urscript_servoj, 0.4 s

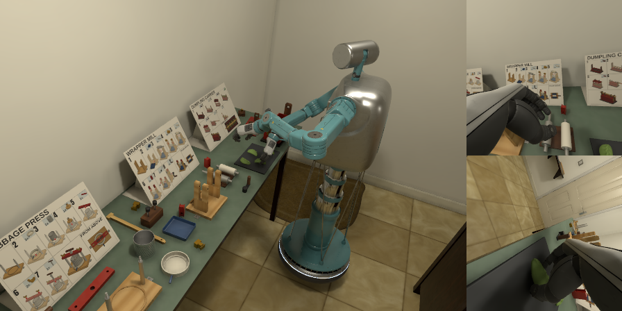R joints 43 5 -76 76 45 -41 -46, 412 122 22, 42 9 -90, -21 98 0, 22, tips 15 21 124, 15 73 125, 6 44 71. L joints 39 89 -45 128 50 -48 94, 450 346 276, 24 -43 -87, -87 -50 0, 22, tips 15 -28 124, 21 -65 125, 4 -65 125. Torso joints 402. Base. Camera -105 1714 1175, 33 -76 -56, -89 -44 7
servoj([0.7582, 0.0938, -1.3294, 1.3348, 0.7923, -0.7121, -0.8108]) # right
rq_move(196) # right
set_thumb([0.015, 0.021, 0.124]) # right
set_index([0.015, 0.073, 0.125]) # right
set_middle([0.006, 0.044, 0.071]) # right
servoj([0.6873, 1.5584, -0.7846, 2.2407, 0.8715, -0.8450, 1.6440]) # left
rq_move(197) # left
set_thumb([0.015, -0.028, 0.124]) # left
set_index([0.021, -0.065, 0.125]) # left
set_middle([0.004, -0.065, 0.125]) # left
set_torso([0.402])
set_base([0.000, 0.000, 0.0000])

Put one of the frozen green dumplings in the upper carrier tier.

servoj([0.7771, 0.1157, -1.3131, 1.4153, 0.7796, -0.7734, -0.7677]) # right
rq_move(236) # right
set_thumb([0.016, 0.024, 0.124]) # right
set_index([0.015, 0.070, 0.124]) # right
set_middle([0.006, 0.044, 0.069]) # right
set_thumb([0.015, -0.029, 0.124]) # left
